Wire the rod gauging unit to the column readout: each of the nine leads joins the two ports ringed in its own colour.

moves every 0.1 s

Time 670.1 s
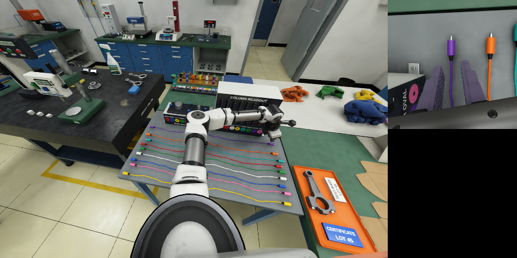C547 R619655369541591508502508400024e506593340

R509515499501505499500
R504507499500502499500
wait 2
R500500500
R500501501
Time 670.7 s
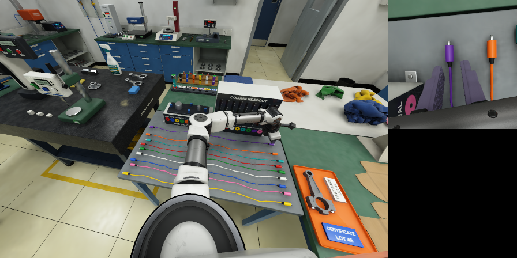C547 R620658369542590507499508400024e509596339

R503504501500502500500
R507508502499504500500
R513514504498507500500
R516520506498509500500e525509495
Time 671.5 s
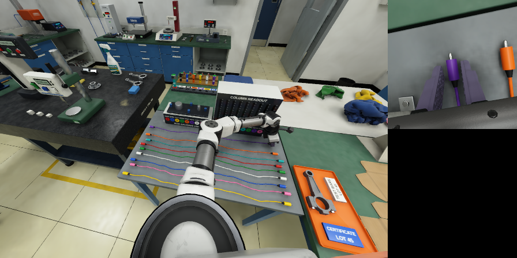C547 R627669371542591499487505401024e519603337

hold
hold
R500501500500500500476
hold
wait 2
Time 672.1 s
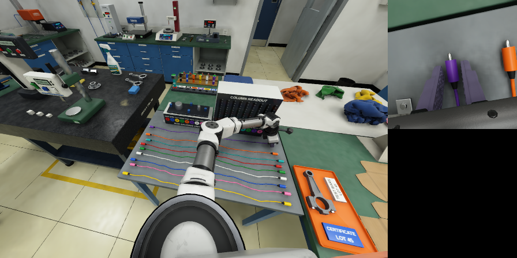C547 R627671371542591499487505401023e520603336

hold
hold
hold
hold
R497491501500497500500
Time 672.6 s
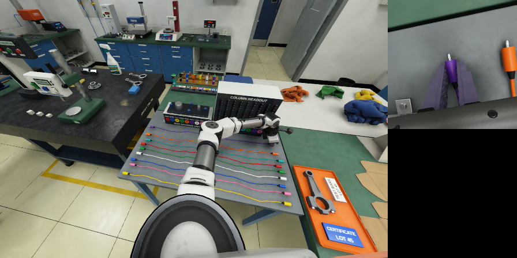C547 R627671371542591499487505401013e520603336

R494481502500493500500
R490467502499489500500e483480507
R486459502499485500500e478474508
R484462501499483500500e479476507
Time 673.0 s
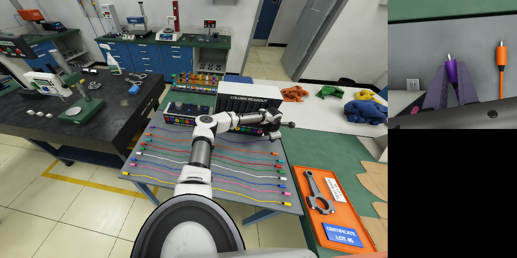C547 R624661372542591504499505400013e513596339

R485473501499482500500e480483504
R486485500499482500500e486488503
R486494499499481500500e488492502
R487498499499481500500e489494501
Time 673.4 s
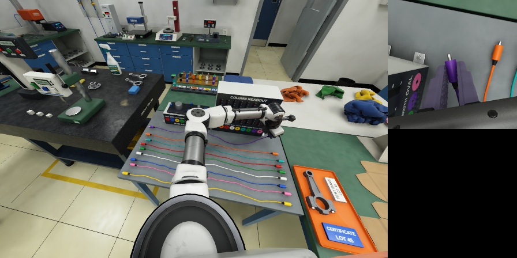C547 R617651372540591514526503403013e505590341

R487499499499481500500e491493501
R486500498499482500500
R486499498500482500500
R486499498500481500500
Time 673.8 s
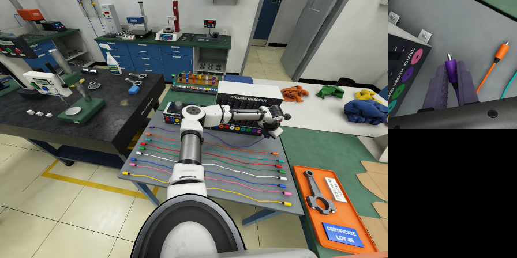C547 R611650371534591524554502416013e501588341

R486499498500481500500
R486500498499481499500
R486500498499481499500e495497500
R486499498500482500500e496496500
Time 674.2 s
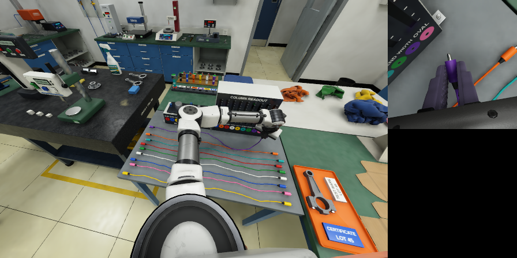C547 R605650370527591532576501435013e499587341

R486500498500482500500e497497500
R488505502500481500500
R490510506500482500500
R494517511500484500500
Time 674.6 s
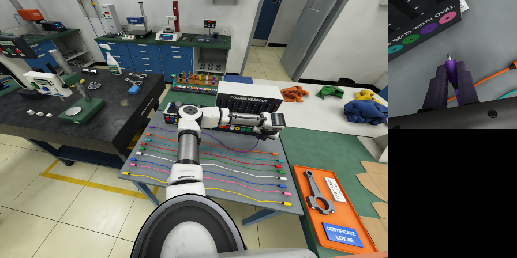C547 R599652371517591539591501458013e499588341

R498521514500487500500
R500519513500491500500
R501514509500494500500e507506499
R501506505e505500500
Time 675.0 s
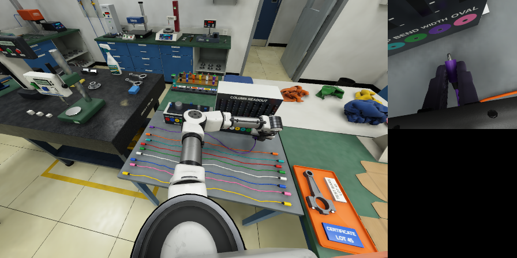C547 R599660376511591540596501472013e503593340

hold
R500500500
hold
R500500501500499500500
R501500506499497500500
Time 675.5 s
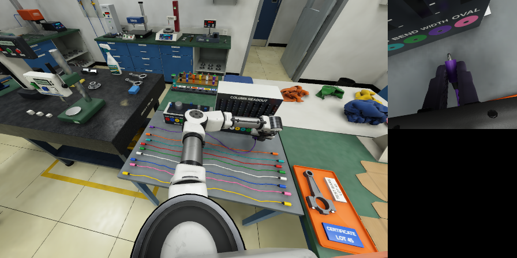C547 R599660377511591541596501473013e504592340

R502500511499495500500
R503500513499494500500
R503500513499495500500
R502500512500497500500
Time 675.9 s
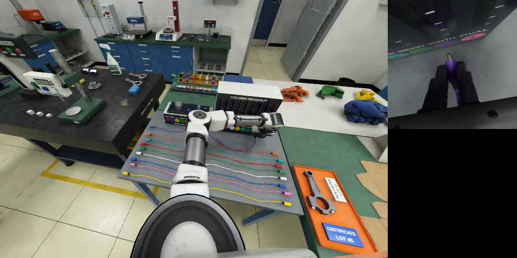C547 R600660382508592540598500480013e507593340

R502500512
R503500514
R503500515
R502500513e506497500
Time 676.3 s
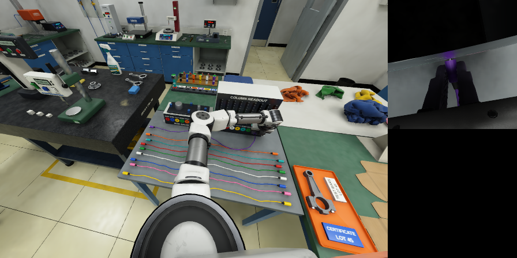C547 R601660387507592539598501481013e510594340

R502500509
hold
hold
R501500504
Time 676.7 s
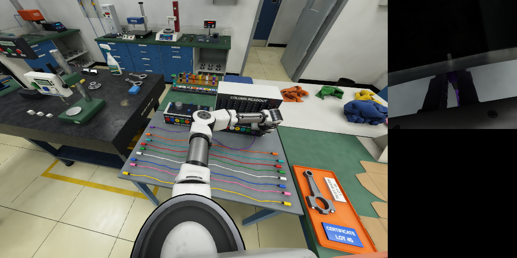C547 R601661387507592538598501481013e511593340

R500500499
R499500498
hold
hold
R500500500500500500500
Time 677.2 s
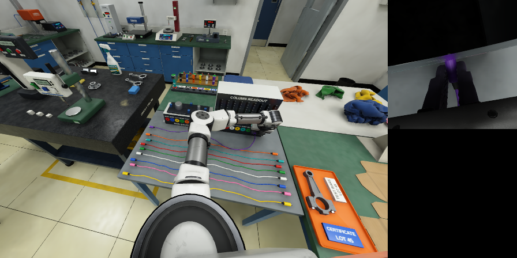C547 R601661387508591540598500481013e510593340

hold
hold
hold
R500500499500500500510
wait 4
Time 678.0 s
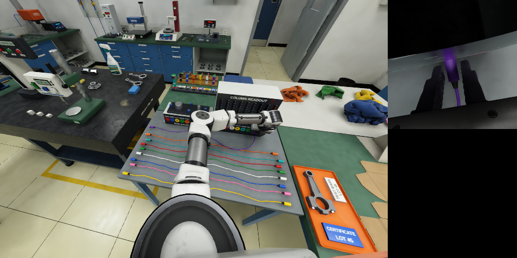C547 R601661386508591540598500481023e510593340

hold
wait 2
R498491494499498500500
R495481487499495500500
R486471482500490500500
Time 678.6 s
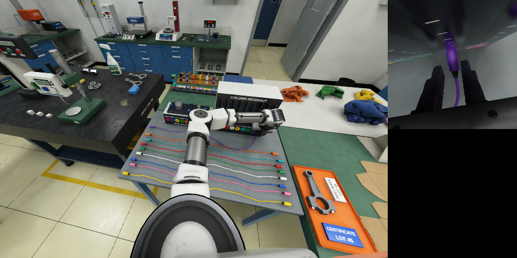C547 R599655383506592540599500486023e508592340

R475467482500487500500e479482502
R461476491500487500500e469484502
R450489502500487500500e459494499
R444498508500488500500e455500496
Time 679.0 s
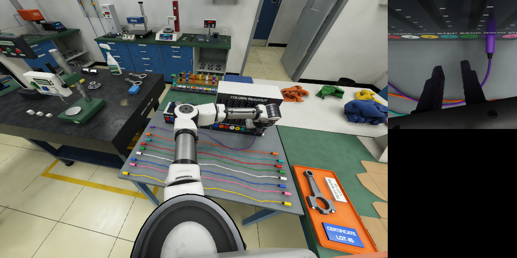C547 R585647380499591541600500503023e495586341

R444499511500489499500e454497494
R443502510500489500500e456500492
R443501511500488500500e458499490
R444500511500488500500e460501488
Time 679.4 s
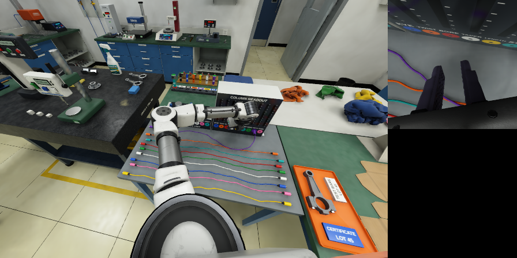C547 R557647385493591540598498522023e476586337

R445501510500489500500e460499486
R445501510500489499500e463499485
R444501511500489500500e464500483
R444501511500489500500e466501482
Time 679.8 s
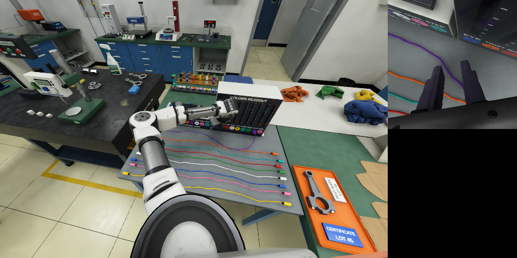C547 R533648390487591539593498537023e460587331

R445501511501489500500e469500482
R444501510501489500500e470498481
R444500510500489500500e473500481
R444500510500488500500e475500481
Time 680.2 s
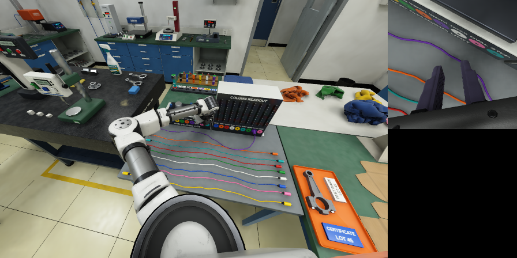C547 R509648395481591537585497552023e447586323

R445501511501488500500e478499482
R444501511501489500500e479499481
R444500510500489499500e481501482
R444501510500489500500e483500483
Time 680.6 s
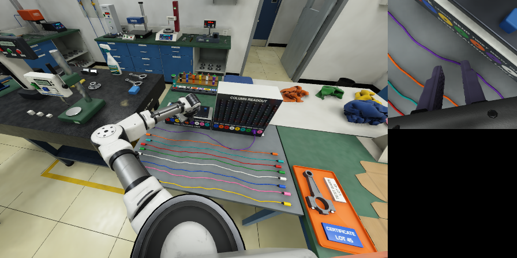C547 R485648399476591534575496566023e438586315

R445501510501489500500e486500485
R445500511501489500500e489500488
R445500510501489500500e491500490
R445501510501489500500e492500491
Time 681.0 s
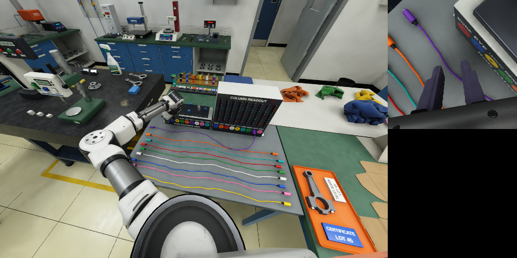C547 R461649404471591530563495577023e433587309

R445502510501489500500e494501493
R447508510501487500500e498506497
R450515510501486500500e502510501
R461524508500487500500e506514505
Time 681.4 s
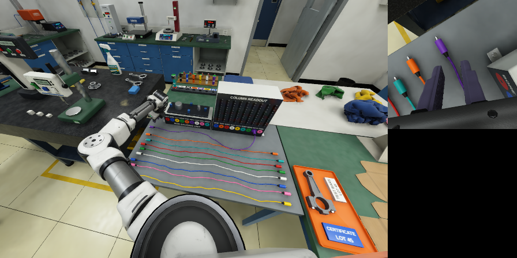C547 R439653408466591525547494588023e432589307

R472528507500489500500e509515509
R484525505500491501500e509512508
R491517503501494501500
R497508501
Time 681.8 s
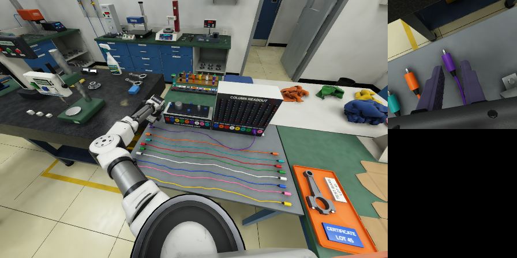C547 R433662410463590521537494593023e435594310

R499502500
hold
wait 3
R500502500499498500500
R498504500499495500500
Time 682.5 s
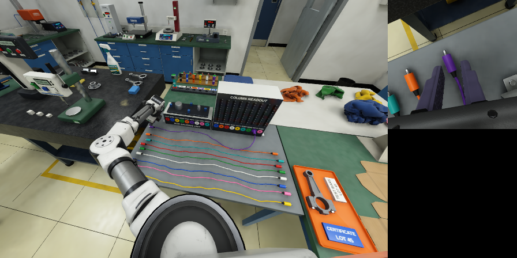C547 R433662410463590520536494593023e435594311

R497507500498492500500
R495510499498491501500
R496514499499492501500
R496517499499494500500
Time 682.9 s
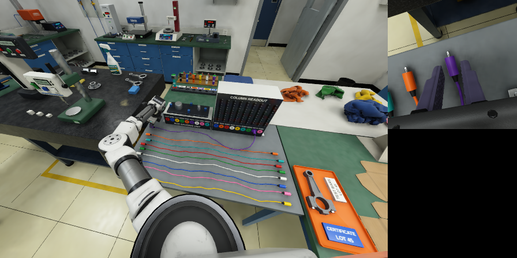C547 R431667410460591514524496597023e439597314

R497514500
R499509500
R500505500
R500502500
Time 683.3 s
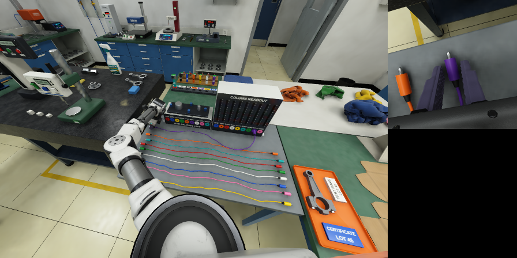C547 R430671410460591512522497597023e441599315

hold
R500500500500500500476
hold
hold
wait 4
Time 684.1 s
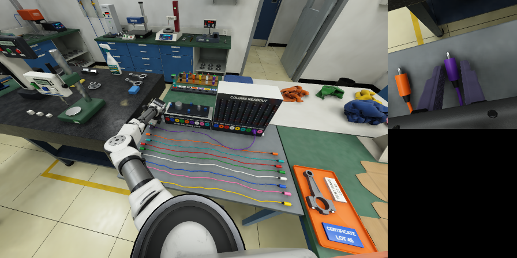C547 R430671410460591512522497597016e441599315

hold
hold
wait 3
R503490499500503501500e495491497
R506479499500507501500e491485496
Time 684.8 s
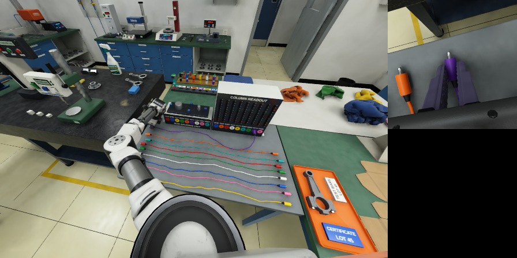C547 R431670410460591513524497597013e440598314

R511466498499511500500e487482490
R517459497499515499500e485478489
R523463495499518500500
R528474493499519500500
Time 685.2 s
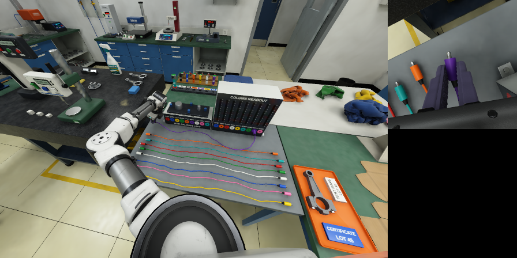C547 R438654409463591520544498590013e434589310

R532487491499519500500
R534495489499519500500
R536499489500519500500e492496490
R537500489500519500500e495496494
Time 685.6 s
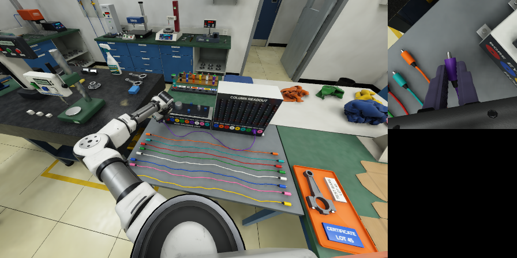C547 R450651405469591528565499576013e430587305

R537500488499519500500e496497495
R536500488499519500500e497499496
R536500488500519500500e497499496
R537499488500519500500e498500497
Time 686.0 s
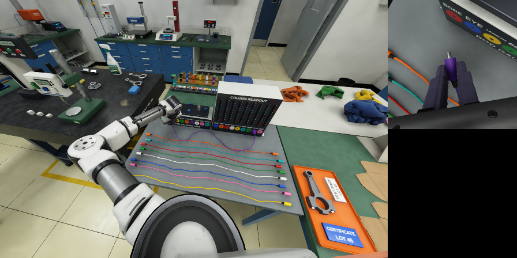C547 R468651399478590537586499552013e428586303

R537499488500519500500e500499500
R537499489499518500500e500498500
R536500488499519500500e502499503
R536500489500519500500e501499501
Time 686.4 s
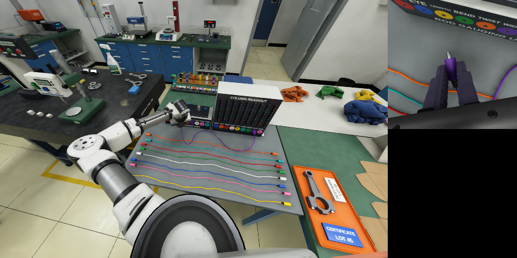C547 R482651394488591540596500530013e428586304

R534505492500519500500e503501504
R531510498500518500500
R523518505499516500500
R514521511500514500500
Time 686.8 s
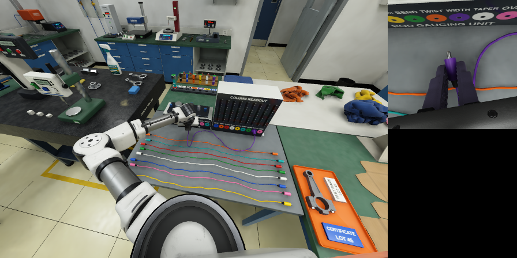C547 R496655392500591542600501500013e431588306

R508519511500510499500
R504513509500506499500
R501507505500503500500
hold
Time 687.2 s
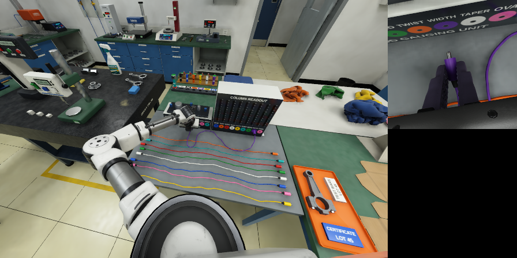C547 R499661396505591542599500489013e432591308

hold
hold
hold
R501499506500502500500
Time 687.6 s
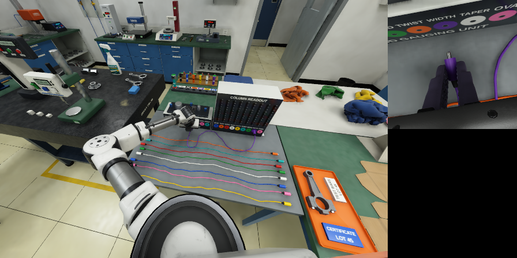C547 R499661396505591542599500488013e432592308

R502499513500504500500
R503500516500505500500e507496509
R502500515500505500500e507498508
R502499513e506498507
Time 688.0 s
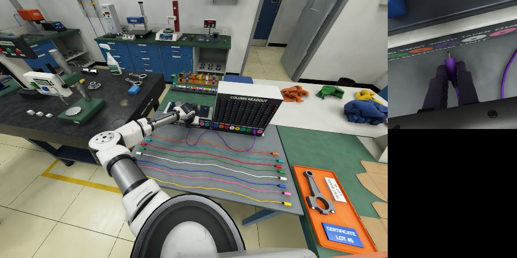C547 R500661402507591541598500482013e435591311

R502499512e507501507
R502500514e508502508
R503500515e509501509
R502499513
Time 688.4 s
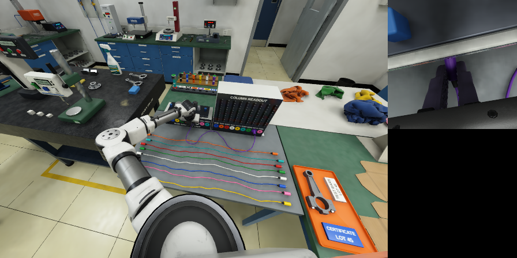C547 R501660407507592540598500481013e438591315

hold
R500499504
R500499500
R500499499
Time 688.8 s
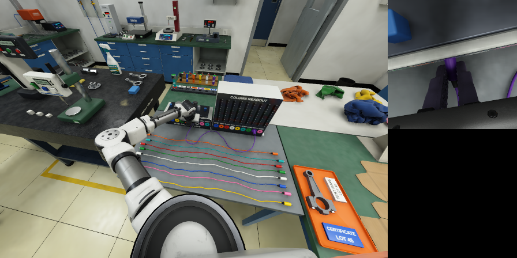C547 R500660406507591540598500481013e438591314

R500499499
hold
hold
R500499499500500500511
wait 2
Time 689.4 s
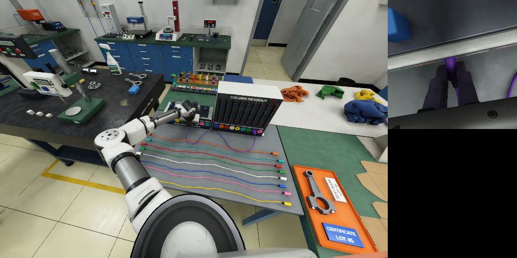C547 R500660406507591541598500481014e438591314

hold
hold
hold
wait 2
R499492495500498500500
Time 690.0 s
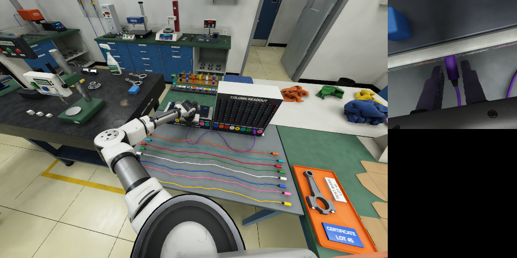C547 R500660406507591541598500481024e438591314

R496483488500495500500
R490472481500490500500e487483488
R483468478500486500500e485479485
R475477482500483500500e486484484
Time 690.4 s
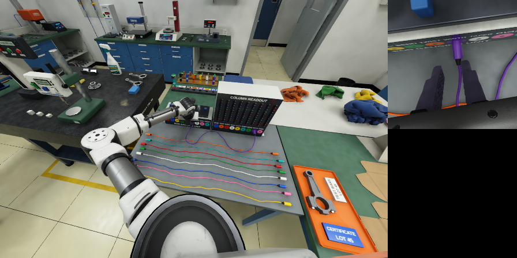C547 R497652400503591542600500492024e433585309

R469489489500481500500e490492488
R466498495500480500500e492497489
R466501497500480500500e494500492
R465501497500481500500e494500491
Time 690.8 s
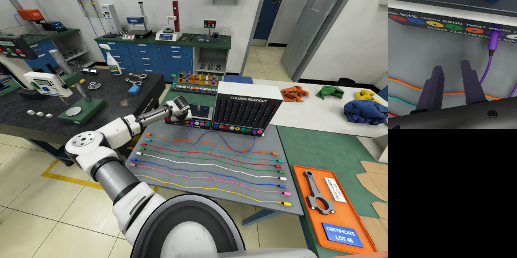C547 R482647396490591541597500524024e428583304

R465502496500481500500e495500493
R465501497500481500500
R465502496500481500500
R465500497500480500500
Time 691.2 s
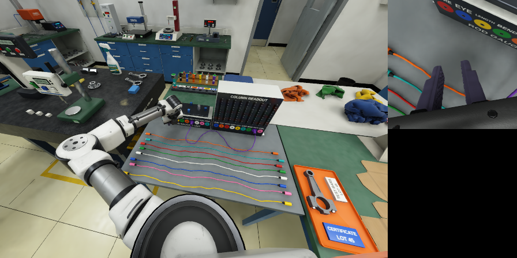C547 R469647395480591537588500547024e426582300

R465502496500480500500e497499495
R466502496500481500500
R466501496500481501500
R466502496500481501500
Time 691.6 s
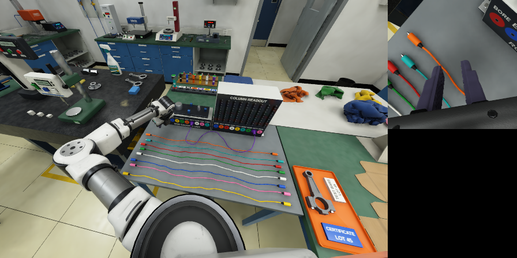C547 R452649393469591529569500573024e425584298

R466502496500481500500e499500498
R466509497500481500500e500503500
R468516499500481500500e502508502
R473525501500483500500
